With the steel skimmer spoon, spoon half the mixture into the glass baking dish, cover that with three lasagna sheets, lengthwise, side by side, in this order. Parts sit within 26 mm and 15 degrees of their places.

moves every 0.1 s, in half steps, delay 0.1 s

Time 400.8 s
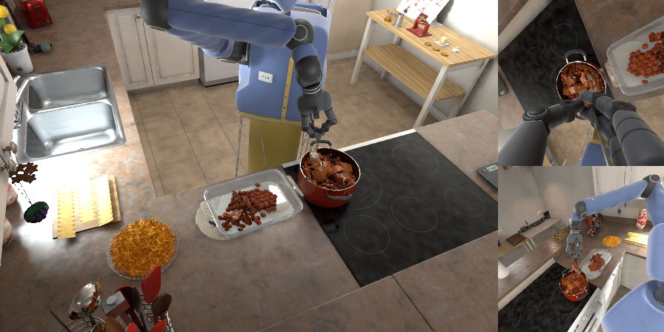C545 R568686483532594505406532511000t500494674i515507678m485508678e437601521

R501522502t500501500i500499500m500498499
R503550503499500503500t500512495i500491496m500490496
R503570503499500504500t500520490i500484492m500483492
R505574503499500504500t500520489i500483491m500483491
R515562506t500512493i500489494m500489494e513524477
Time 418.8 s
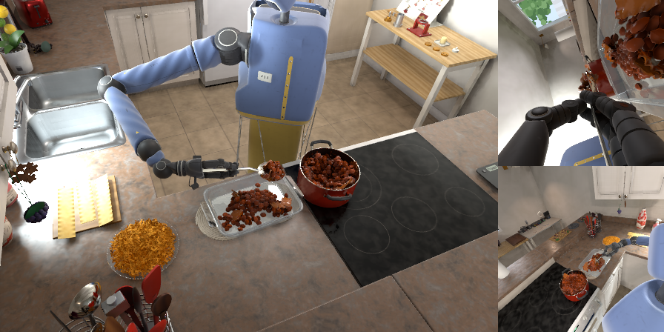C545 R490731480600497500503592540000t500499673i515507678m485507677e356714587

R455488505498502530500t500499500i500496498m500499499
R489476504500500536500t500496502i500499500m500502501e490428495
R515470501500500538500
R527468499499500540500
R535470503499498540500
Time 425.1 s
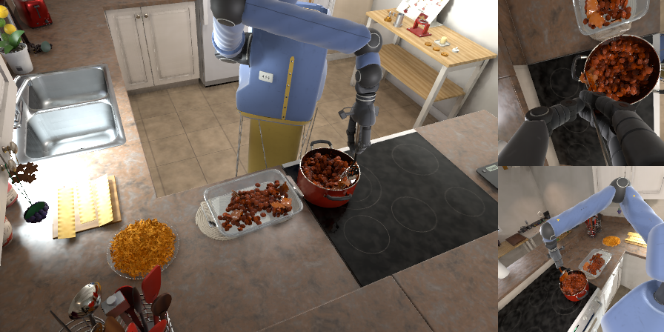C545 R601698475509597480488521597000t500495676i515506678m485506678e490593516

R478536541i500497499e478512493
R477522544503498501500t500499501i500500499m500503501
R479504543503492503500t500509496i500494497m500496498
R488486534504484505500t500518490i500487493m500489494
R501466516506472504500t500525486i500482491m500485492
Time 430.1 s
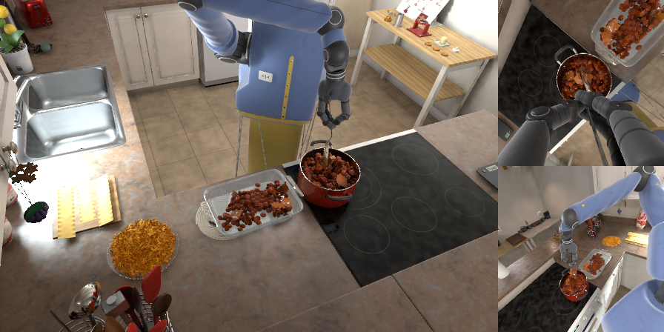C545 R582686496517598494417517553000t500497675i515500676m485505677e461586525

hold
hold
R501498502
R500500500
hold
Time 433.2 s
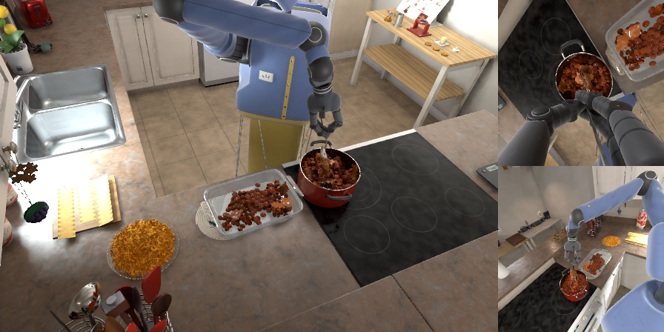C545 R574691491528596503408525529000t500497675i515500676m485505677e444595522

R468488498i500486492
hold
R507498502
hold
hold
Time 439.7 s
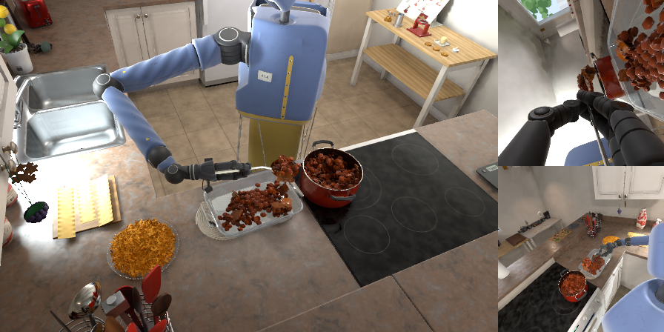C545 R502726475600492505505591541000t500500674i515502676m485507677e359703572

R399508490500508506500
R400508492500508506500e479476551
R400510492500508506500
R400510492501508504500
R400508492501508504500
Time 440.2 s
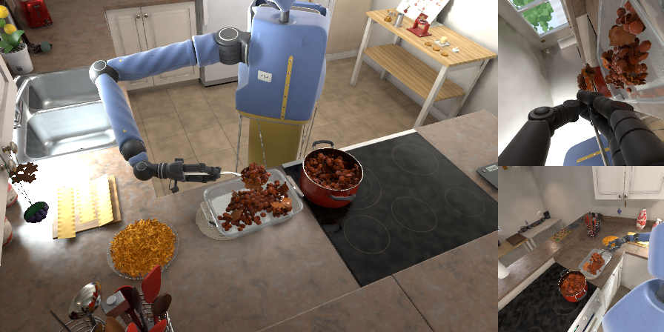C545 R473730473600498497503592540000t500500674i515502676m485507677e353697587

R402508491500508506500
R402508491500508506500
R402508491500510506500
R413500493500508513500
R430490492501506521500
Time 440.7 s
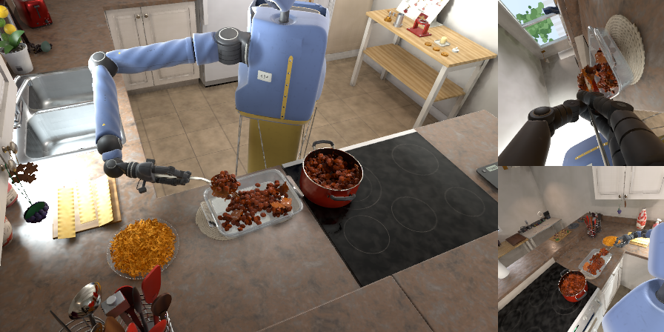C545 R445733470599504488501591541000t500500674i515502676m485507677e349693598

R464480493504504530500
R496474495506502536500e501448489
R520470497507500538500e506450479
R529470499507498538500e504448469
R534470495505498540500
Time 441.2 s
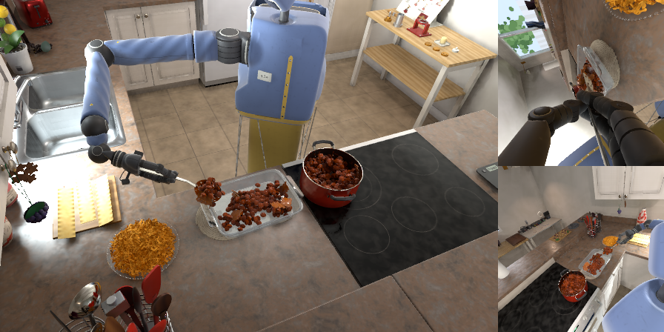C545 R437730468594530485479587544000t500500674i515501676m485507677e349680599

R539472495506500542500
R540468495507500544500
R545458495507500544500
R547458495507500544500
R551458493507502544500
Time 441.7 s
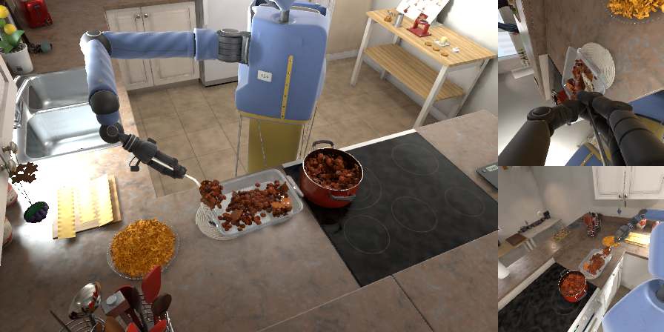C545 R446722467580559488452574547000t500499674i515500676m485506677e352665589

R554460492507502544500e546408423
R557464493508500544500e552408417
R559468493507500544500e561412412
R563472493507500544500e569410411
R566476495507502546500
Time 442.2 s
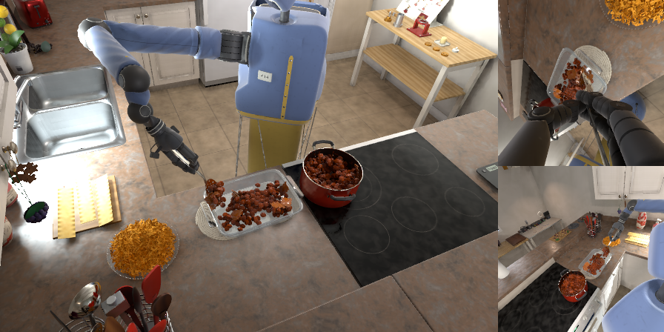C545 R460714464554584492430550551000t500499674i515500676m485506677e363645570

R565480493507502546500
R565486493507500544500e599402413
R561492494505500540500e607396428
R549494496503500535500e595412444
R535496497503500527500e576434462
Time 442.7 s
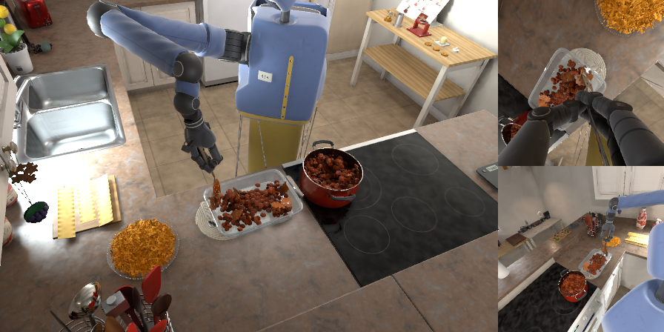C545 R475710462521598497417519553000t500499674i515500676m485506677e387620548

R518498498503502516500e542466480
Re516488492
hold
R501498502
hold
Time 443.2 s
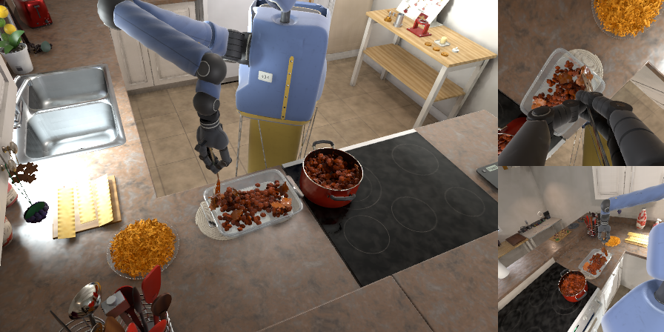C545 R479710462510599499416509553000t500499674i515500676m485506677e397611542

hold
hold
hold
hold
hold
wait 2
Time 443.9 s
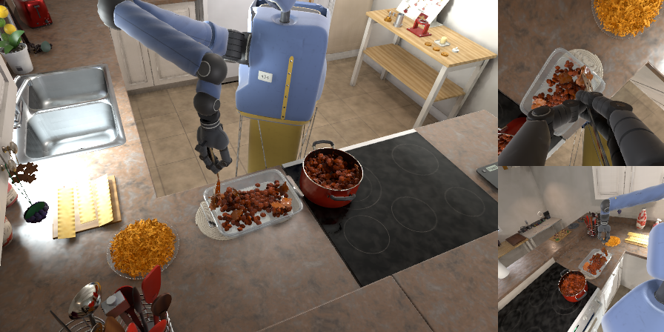C545 R480710461510599499416509553000t500499674i515500676m485506677e398611542

hold
hold
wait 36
R513466506e515458518
R528434514e530434526
R560428526e535442516
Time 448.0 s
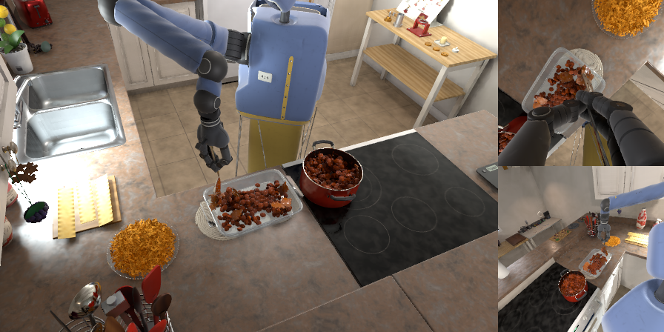C545 R480706462510599499416509554000t500499674i515500676m485506677e399608544

R586448536501502502500e535466497
R599464538501504502500e535476486
R604474539e536480481
R605478541500502500500e537484479
R603478543e537486479
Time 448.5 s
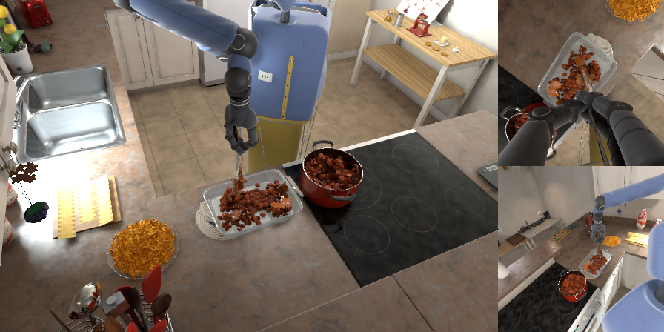C545 R504695471509600498417508555000t500499674i515500676m485506677e410597543

R604478545502502499500e541486478
R606478544502504499500e545486476
R605478542e549486477
R605478542502502499500e549486477
R605478542500504500500e554484478
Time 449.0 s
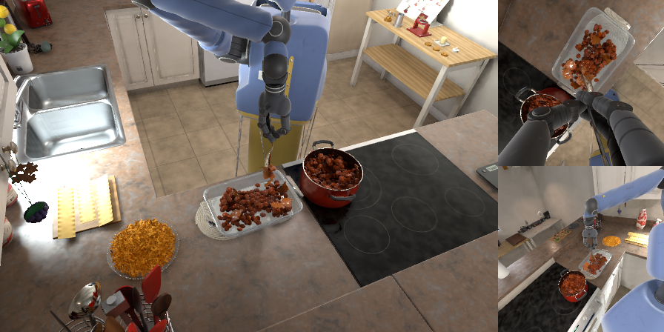C545 R531690483509600498419508557000t500499674i515500676m485506677e425591536

R603478541e556484479
R605484542e560488478
R606490544502502499500e564492476
R605498542e565496474
R605504542e569498472
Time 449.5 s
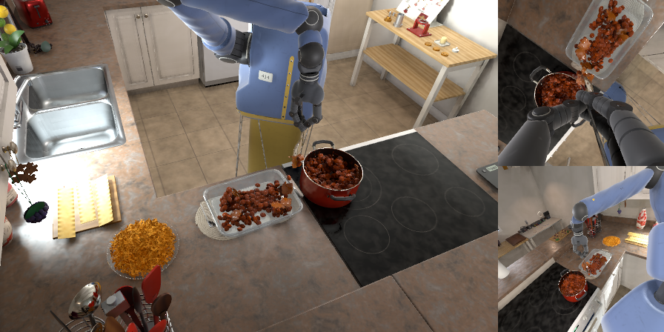C545 R558686494509600498420508560000t500499674i515500676m485506677e445586530

R603510543e569502472
R594518540500502500500e566508471
R562538528e540520469
R530560513e515534463
R508570506499500498500e492540463
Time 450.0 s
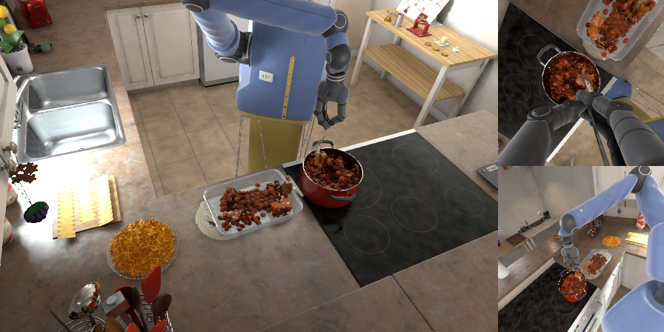C545 R580693502509600498421508560000t500499674i515500676m485506677e465587523

R501570502499498496500e481546462
R500564500499496492500e466562457
R506554498499492490500e460566457
R514536487498484488500e468552469
R526520478498474488500e475540477
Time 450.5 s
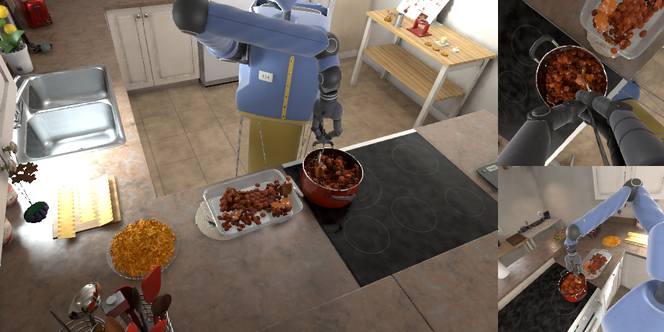C545 R581710502516599497419515557000t500499674i515500676m485506677e462600513

R535508471499470485500e476536481
R534506469499470484500e466538482
R520508472499476477500e439554481
R501514478501484472500e405572482
R479524488501492466500e375596485
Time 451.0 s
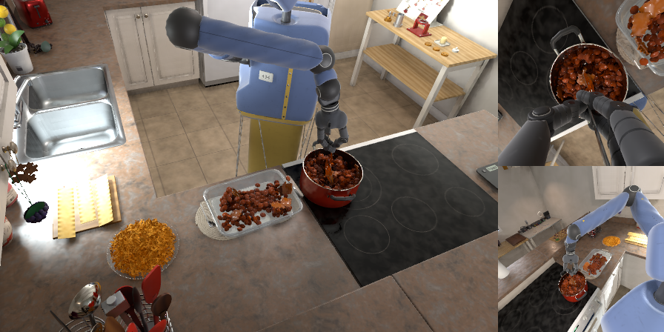C545 R587713494530595502411527536000t500500674i515501676m485506677e456610508

R466532494501498460500e349614496
R464538500502500457500t500518489e341630505
R468542500504500456500e348642513
R475544500504500456500e359650520
R477546499502502457500e367654530
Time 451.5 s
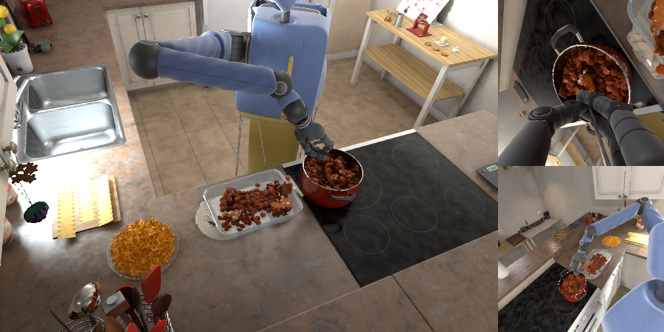C545 R578722492559581505423554534000t500501673i515501676m485507677e425636508

R479544501502502457500e382656538
R484540503504502456500e393656545
R486524503505502458500e407636549
R489508504504500461500e419618555
R482498504504500461500e422612562
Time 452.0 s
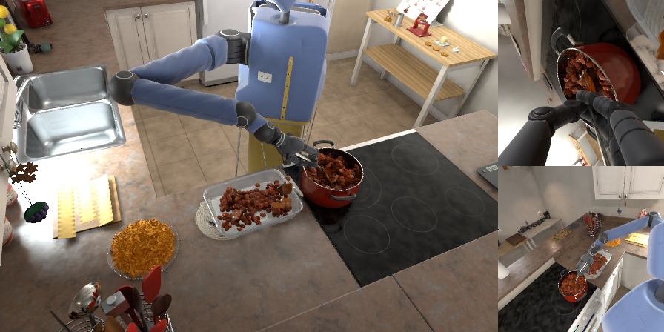C545 R571730491582557506445575536000t500501673i515501676m485507677e399668516

R473498503505500458500e423620571
R464494500505498454500e428616575
R463498498505498454500e440616571
R465504497504500456500e454608570
R466512501505500458500e464608569
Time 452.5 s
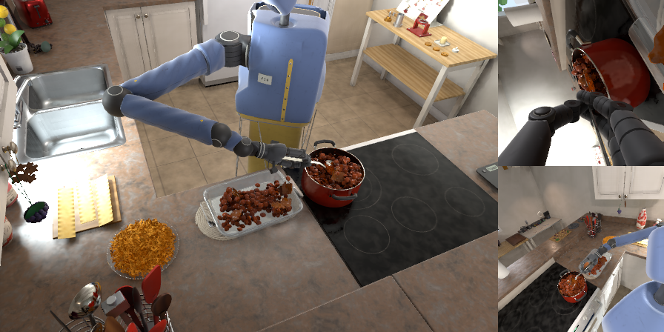C545 R562729491597523508476589538000t500501673i515501676m485507677e381698535

R468504500503500459500e472596562
R470496498502500463500e481580551
R474486498502502468500e487564542
R481482500502502474500e492548532
R490486501501500485500e498532520
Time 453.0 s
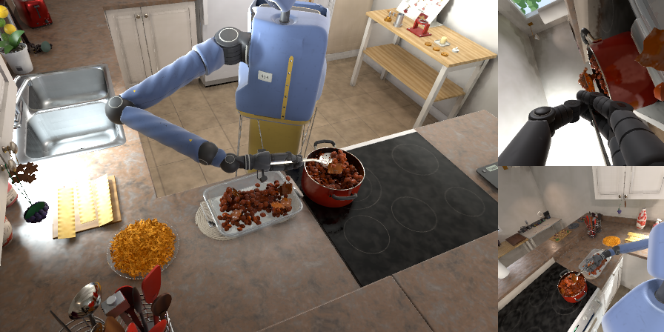C545 R554728490600496507501592540000t500501673i515501676m485507677e376714545

Re499518511
R503498501501500497500e501508504
Re501504502
hold
R503498503499500496500
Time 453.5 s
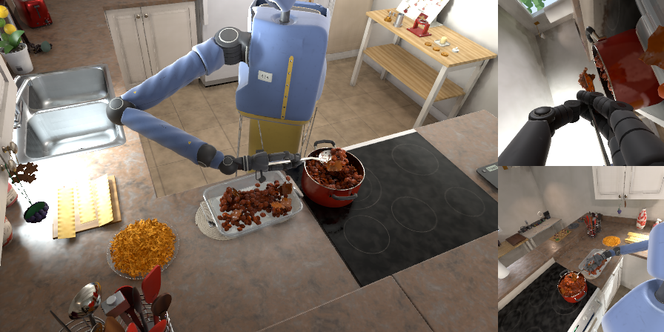C545 R553727490599491508505591541000t500501673i515501676m485507677e376717548

hold
hold
R503496501501500497500
hold
hold
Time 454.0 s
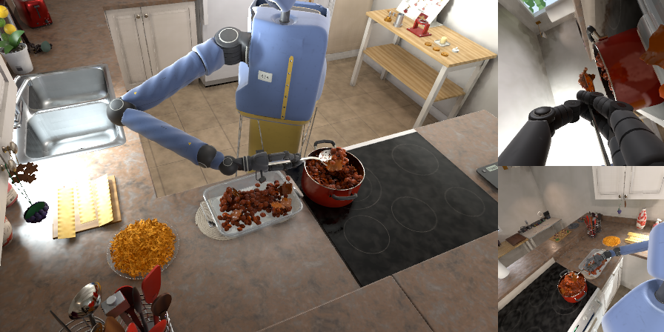C545 R553726490599490508506591541000t500501673i515501676m485507677e376718548

hold
R503498501499500498500
hold
hold
R485496492
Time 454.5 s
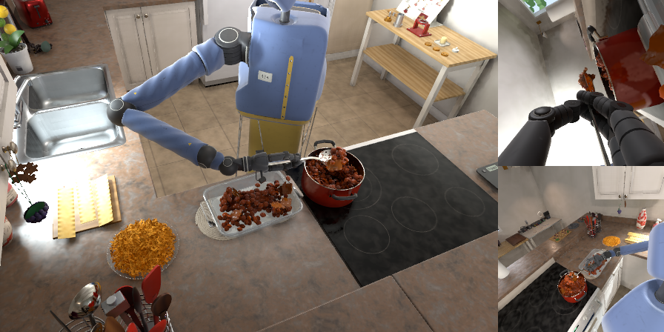C545 R553726490599489508507591540000t500501673i515501676m485507677e376718548

R463496479502500499500e483486518
R438494466
R420494457501498497500
R409494451
R409494449504500499500
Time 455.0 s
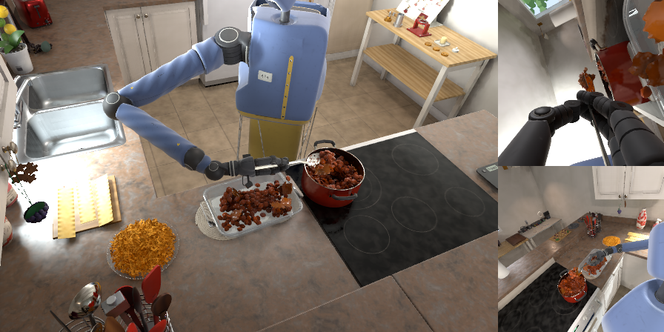C545 R535726481599489508507591542000t500501673i515501676m485507677e370714555

R409496449
R406498452502502499500e479482530
R408502459501504502500e477474531
R407506464500506506500e476478536
R409512469501506508500
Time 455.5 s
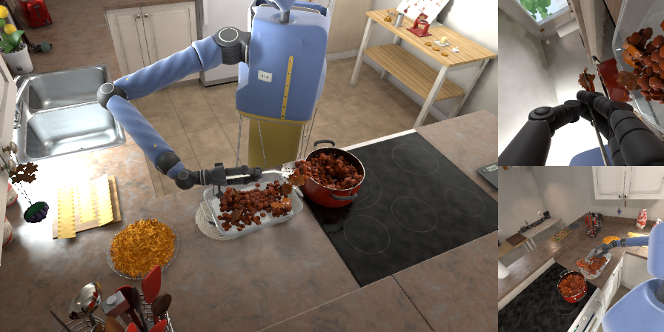C545 R512726469599491506506590543000t500501673i515501676m485507677e365709562

R409514469501508508500
R412512471501508508500
R412512471499508509500
R414514472499508509500
R416514471501508510500
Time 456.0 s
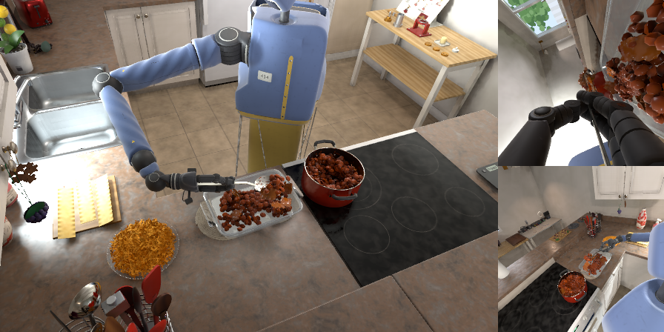C545 R487731461600499498502590543000t500501673i515501676m485507677e359703571

R430504475502506518500
R446492478501506527500
R478478486500504532500
R504472494501502535500
R523472499503500539500e507404472
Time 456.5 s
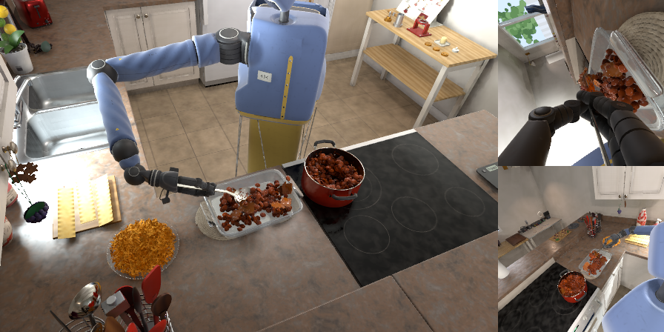C545 R472731455598520493485589544000t500501673i515501676m485507677e356690574

R530472500503498539500e518406464
R534470499501498540500e521414461
R538470500503498539500
R542462499502500537500
R546458499503500539500
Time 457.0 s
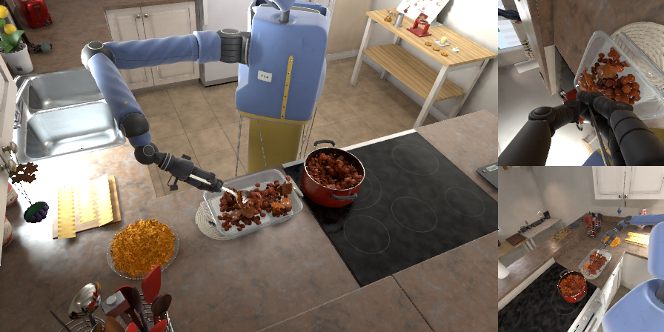C545 R480725454585552494456577546000t500501673i515501676m485507677e360667566

R549456500503500539500
R552456499502498537500
R555460500502498537500
R559464499503500539500
R561468498503500539500
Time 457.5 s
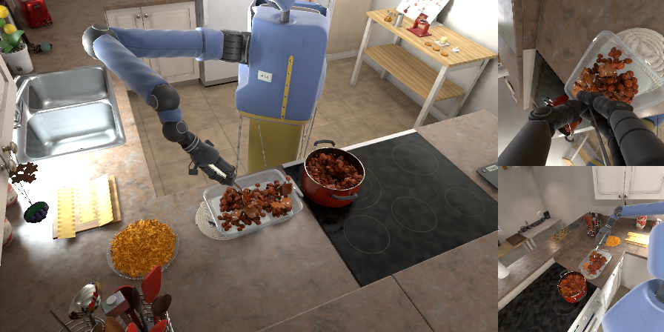C545 R492716454562578495432556547000t500501673i515501676m485507677e373644551

R563472498502498537500e600402432
R565476499502500537500e610406433
R567482498503500539500
R565488499502500537500
R563492498501500535500
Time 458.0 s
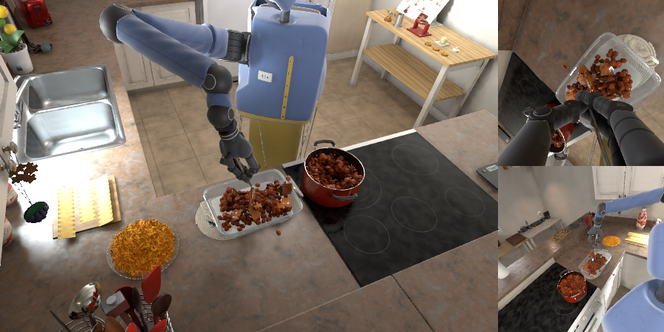C545 R508711453531595498417529548000t500501673i515501676m485507677e400619534

R551496500501500529500
R540498501501500523500
R522498501500500513500
hold
hold
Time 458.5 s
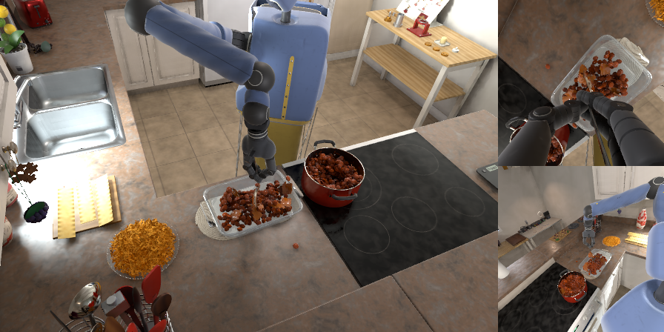C545 R517711452512599499413511548000t500501673i515501676m485507677e423607524

hold
hold
hold
R507496502501500502500
hold
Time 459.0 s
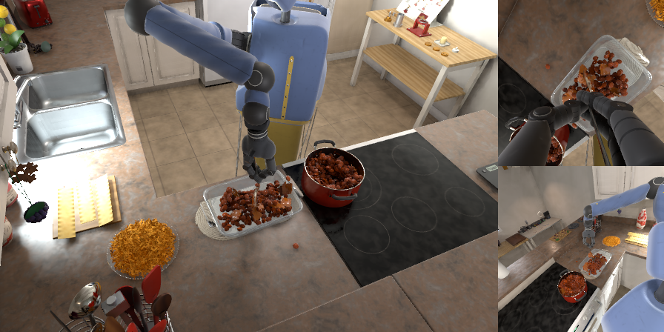C545 R517711452512599499413511548000t500501673i515501676m485507677e424607524

R504498501
hold
hold
hold
R513462506500502500500
R527430512499504498500
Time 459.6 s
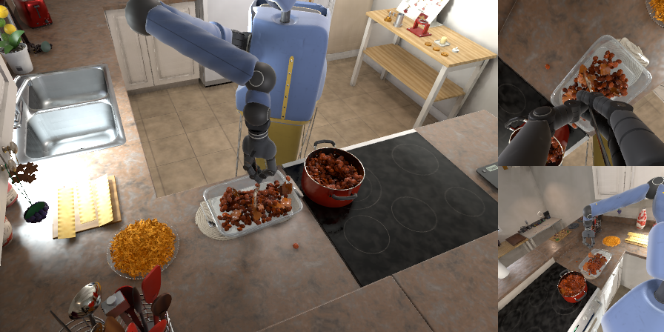C545 R517710452512599499413511548000t500501673i515501676m485507677e425605524

R551424521499508496500e517468513
R571440529498512494500e523476505
R583454533498514494500
R588462536498514494500
R593464538500514494500
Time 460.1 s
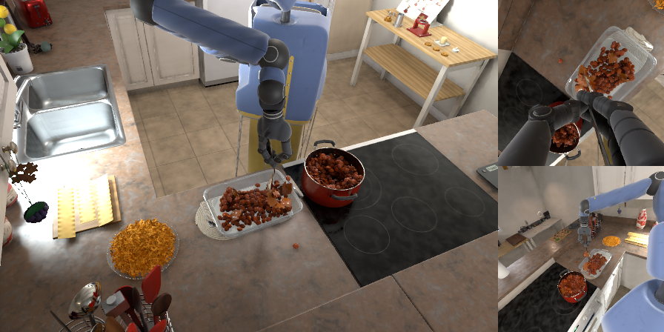C545 R533694458516599496419515556000t500501673i515501676m485507677e432599525

R591466537499516492500
R593468538497514492500
R594470540497514492500
R598476539500512494500e545494485
R599482538500510494500e553494482
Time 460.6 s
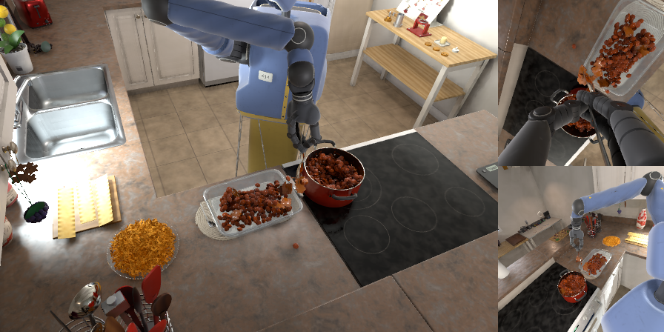C545 R555687467520598492427520566000t500501673i515501676m485507677e440598522

R601488537499508496500e559498480
R601490537499508496500e563500479
R601492537500510494500e563500481
R602490539500510494500
R600492540499508496500
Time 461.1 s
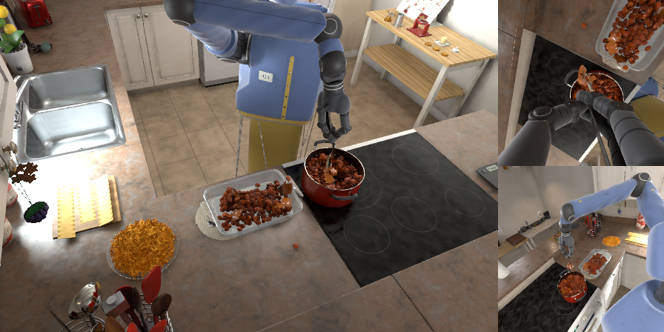C545 R582684476523597490434524572000t500501673i515501676m485507677e457595518

R600492540499508496500
R594496536498508494500
R586502528498506494500
R564520514
R543536502
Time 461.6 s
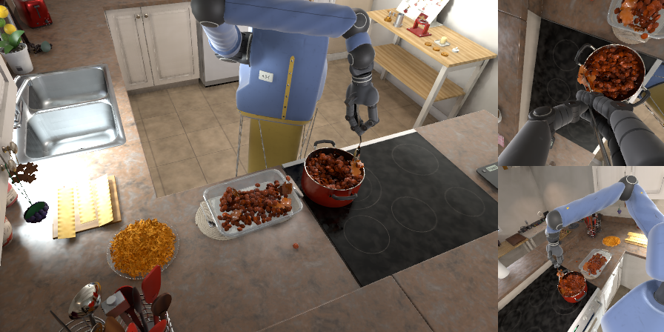C545 R607683485526596487441527576000t500501673i515501676m485507677e477595515

R509542501
R484542510
R472544516e470522487
R472546518
R472548518
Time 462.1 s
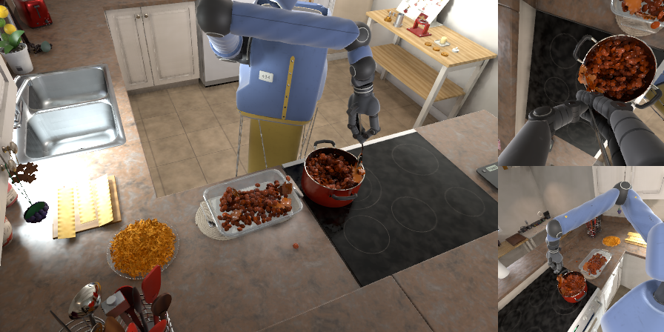C545 R609695487527595487441527576000t500501673i515501676m485507677e479600510

R472548518
R468544519
R463536523
R456522526
R454506526501498502500
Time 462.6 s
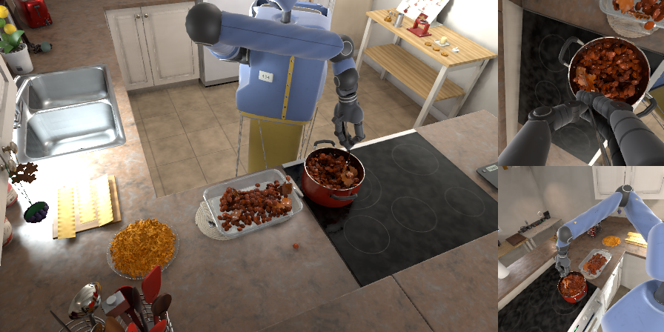C545 R600707492527595486441528576000t500501673i515501676m485506677e470606507

R460484520501488504500
R472466510503478508500e473478520
R484450501503470508500e485468524
R492446496501464508500
R490448495501462508500
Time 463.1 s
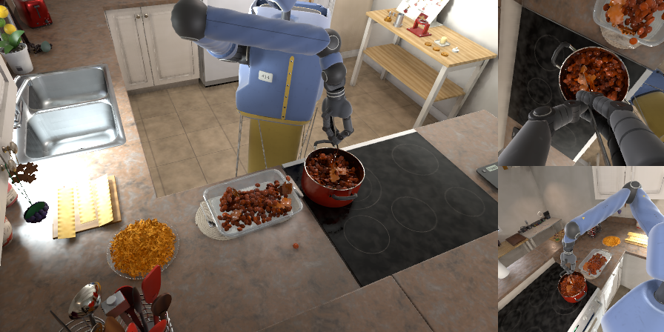C545 R590702495526596490431526567000t500501673i515501676m485506677e461603511

R484454495501462508500
R476464498500464506500
R472472499500464506500
R468480500501462508500
R469484502501464508500
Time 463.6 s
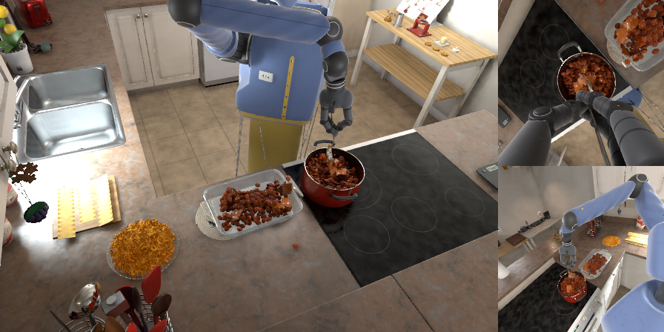C545 R584691494522597498410521539000t500501673i515501676m485506677e458596517

R473502503500468506500
R477526501499472504500
R486552503e496518487
R498566501500494500500e496532476
R509562501503498495500e492544469
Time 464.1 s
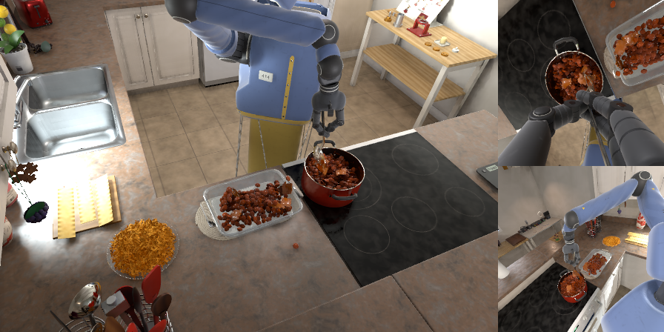C545 R577696494518598504402517514000t500501673i515501676m485506677e456595519

R520548502503500490500
R537528502502500493500
R554512503501498497500
R561502500501496496500
R555500500501496491500t500513493i500488494m500486494
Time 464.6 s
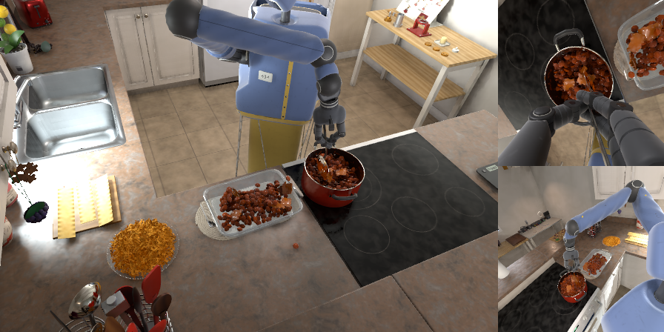C545 R584707494522597506403521513000t500501673i515501676m485506677e459603511

R534504495503498484500
R514510491506500479500t500515491i500486493m500484492
R488520489509500471500t500518489i500484491m500482491
R469528489511500465500
R461536490512500462500
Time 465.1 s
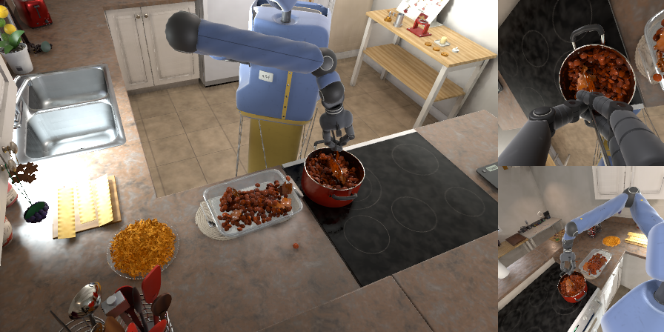C545 R591710492536593511407535512000t500501673i515501677m485507677e453615506

R465538489512500462500
R470542491514500461500e381634504
R474546492512500462500e392636511
R478548493512500460500e398644518
R480548496514500459500e411644524
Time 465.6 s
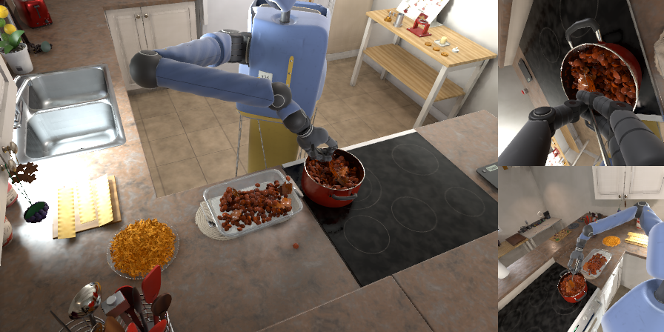C545 R582720489564574520423562517000t500501673i515501677m485507677e422646506

R482538496514500461500e425638528
R484526495512500462500e431630532
R477514495512500462500e433622538
R468506492514500461500e436614547
R459502486514500459500
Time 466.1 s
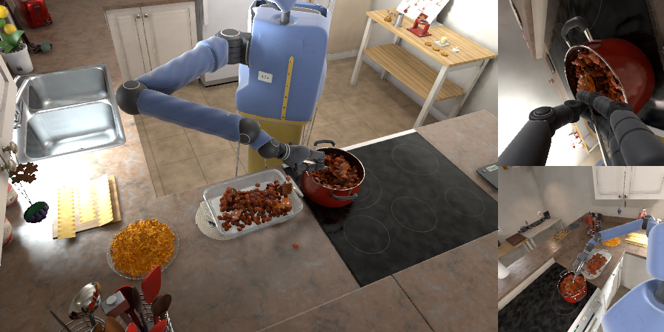C545 R575728487584548527446580525000t500502673i515501677m485507677e403677513

R455508486514500459500
R455510486514500461500
R462508488512500462500
R468502488512500462500
R471496491513500464500
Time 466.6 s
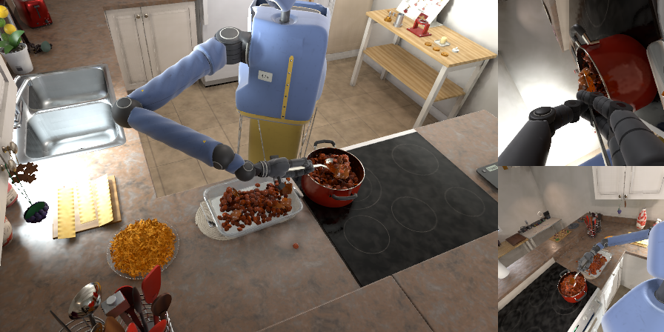C545 R564729483594514530475590535000t500502673i515501677m485507677e391703526

R474490492511500469500
R481484494507500477500
R492486496504500486500
R500494500
hold
